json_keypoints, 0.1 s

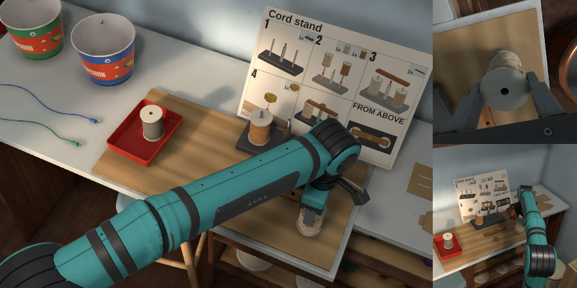R 642 -116 108, 0 0 -100, -94 -35 0, 55. Camera 73 -390 1123, 42 43 -80, 72 -70 1
{"arm": {"points": [642.1, -115.5, 227.9, 677.3, -102.6, 108.0, 607.4, -128.8, 107.9]}}

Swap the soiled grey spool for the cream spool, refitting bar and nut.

{"arm": {"points": [673.1, -91.5, 277.7, 703.5, -80.1, 157.7, 642.8, -102.8, 157.7]}}
